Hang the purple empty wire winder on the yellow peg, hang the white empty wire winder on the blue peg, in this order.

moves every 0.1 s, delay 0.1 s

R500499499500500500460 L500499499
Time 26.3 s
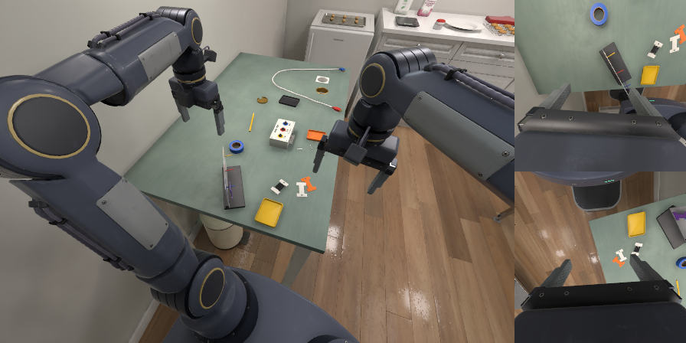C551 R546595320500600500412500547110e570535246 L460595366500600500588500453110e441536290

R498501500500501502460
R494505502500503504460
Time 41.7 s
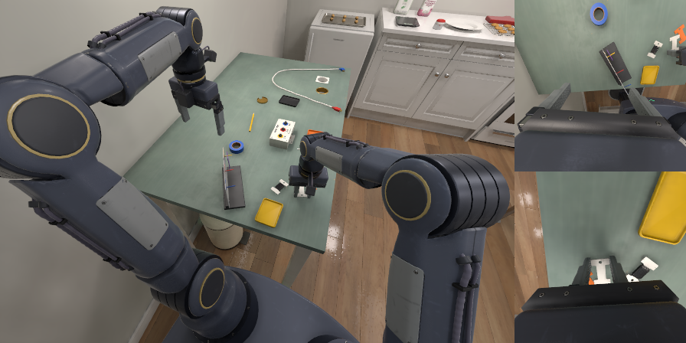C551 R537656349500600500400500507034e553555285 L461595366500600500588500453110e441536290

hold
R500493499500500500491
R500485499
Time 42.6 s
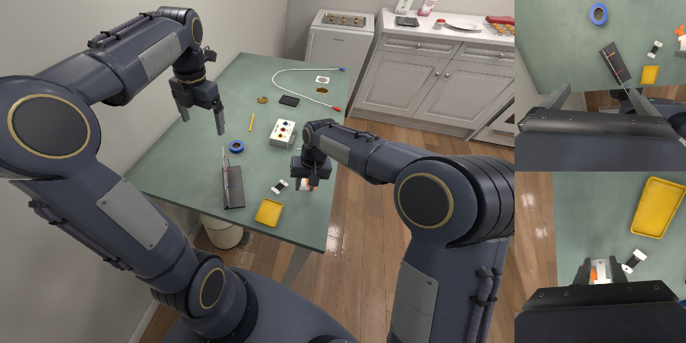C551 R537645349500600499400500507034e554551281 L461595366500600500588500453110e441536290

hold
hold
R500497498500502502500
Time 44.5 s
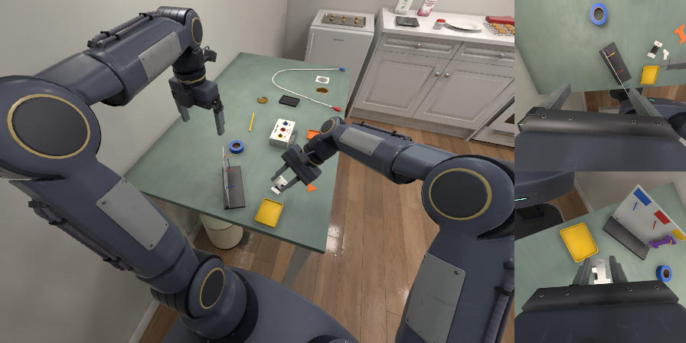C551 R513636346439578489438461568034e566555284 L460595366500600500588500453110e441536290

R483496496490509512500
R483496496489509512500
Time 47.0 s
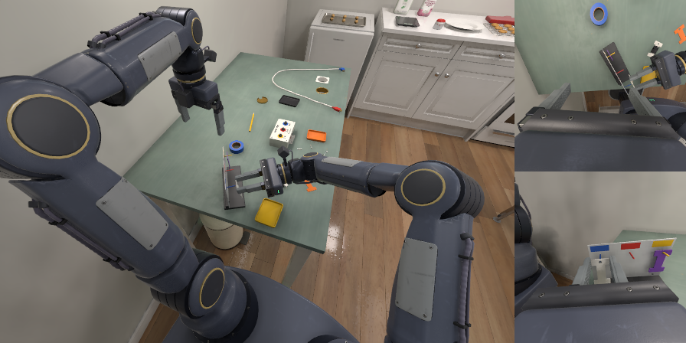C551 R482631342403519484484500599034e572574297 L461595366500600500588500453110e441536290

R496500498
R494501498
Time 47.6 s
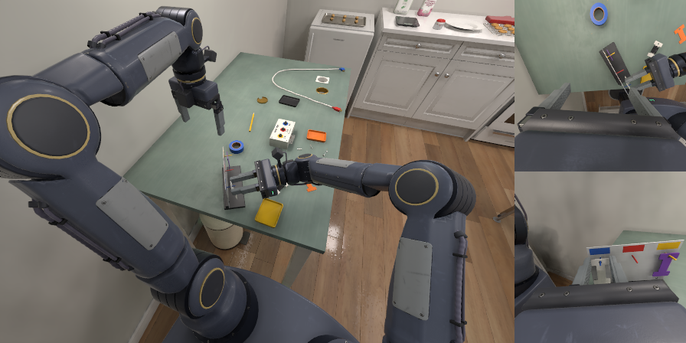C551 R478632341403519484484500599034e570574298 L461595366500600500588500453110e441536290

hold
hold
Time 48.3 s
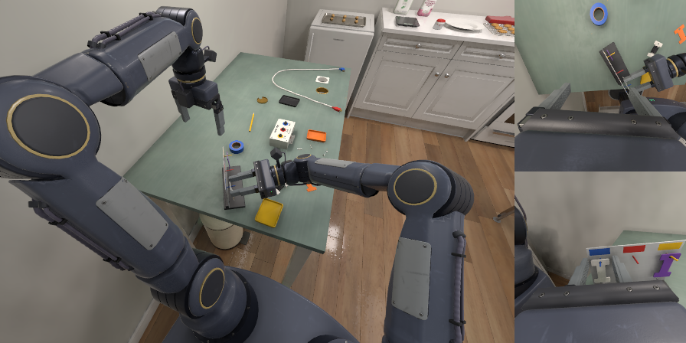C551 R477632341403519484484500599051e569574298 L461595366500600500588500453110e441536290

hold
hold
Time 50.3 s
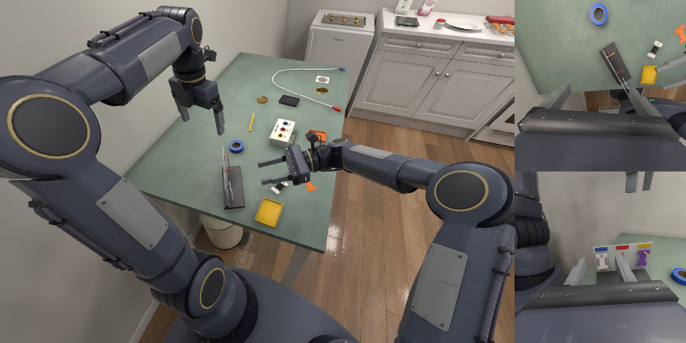C551 R500620345403519484484500599054e579567291 L460595366500600500588500453110e441536290

hold
R500499499
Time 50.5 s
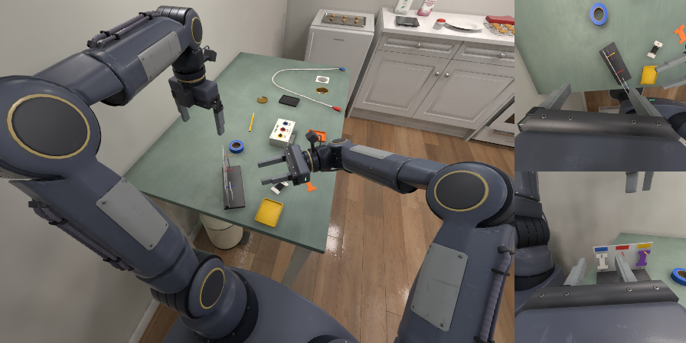C551 R500620344403519484484500599054e579567291 L460595366500600500588500453110e441536290

hold
hold
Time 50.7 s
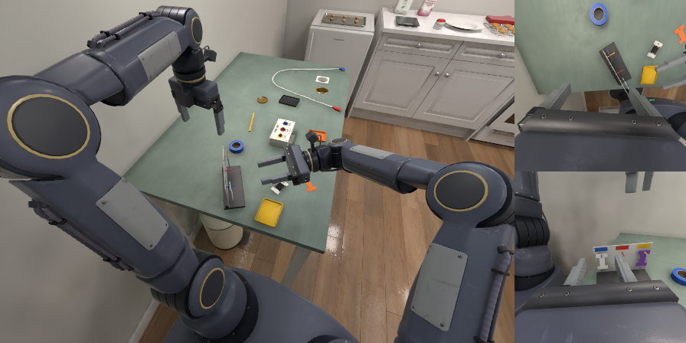C551 R500620345403519484484500599054e579567291 L460595366500600500588500453110e441536290

hold
hold
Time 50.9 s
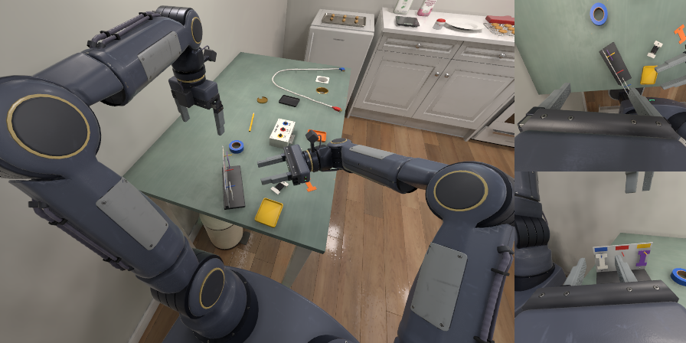C551 R500620345403519484484500599054e579567291 L460595366500600500588500453110e441536290

done
